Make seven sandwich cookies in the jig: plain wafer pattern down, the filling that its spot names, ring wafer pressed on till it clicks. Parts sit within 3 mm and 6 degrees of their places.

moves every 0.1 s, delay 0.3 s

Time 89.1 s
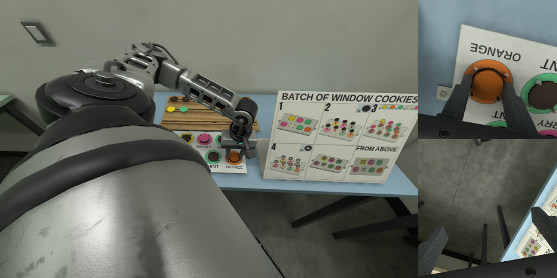C551 R577526235500600500446500584110e603504176 L525619328500600500400500505039e461541352 E557550

hold
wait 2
L498492502
L495483506500498500500
L489480514500492500500
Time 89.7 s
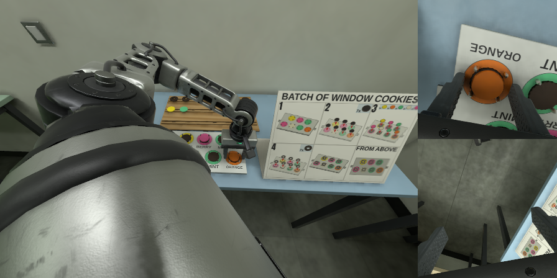C551 R577526235500600500446500584110e603504176 L525619328500600500400500505058e461541351 E557550

L483482522500485500500
L478488528500482500500
L476494531500481500500
L475498533500481500500
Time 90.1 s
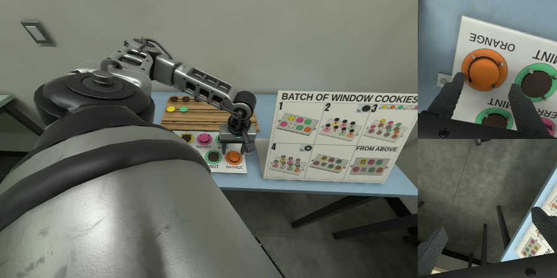C551 R577526235500600500446500584110e603504176 L523613331500600500400500499058e456538351 E557550

L475499533500482500500
L474500533500482500500
L474500533500481500500
L475500533500481500500
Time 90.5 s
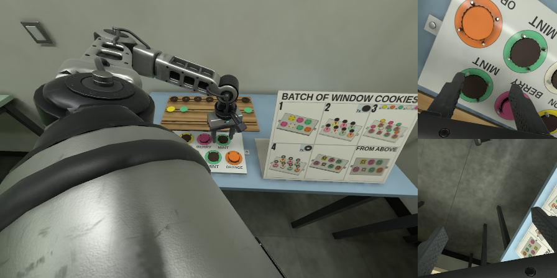C551 R577526235500600500446500584110e603504176 L513610345500600500404500471058e444533348 E557550

L475500533500482500500
L475500533500482501500
L474500533500482501500
L474500533501481500500
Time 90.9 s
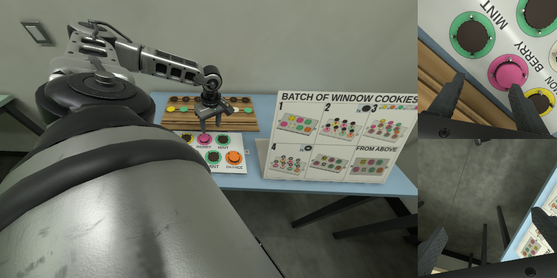C551 R577526235500600500446500584110e603504176 L501610359500600500416500445058e435529344 E557550

L475500533501481500500
L475500532500482500500
L475500532500482500500
L474501533500482500500
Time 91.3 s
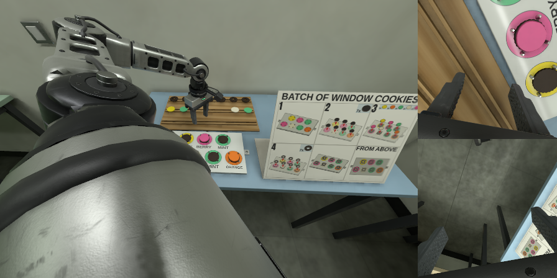C551 R577526235500600500446500584110e603504176 L490610374500600500435500424058e432527342 E557550

L475501533500481500500
L477502531501481500500
L479504527501482500500
L484507520500482501500
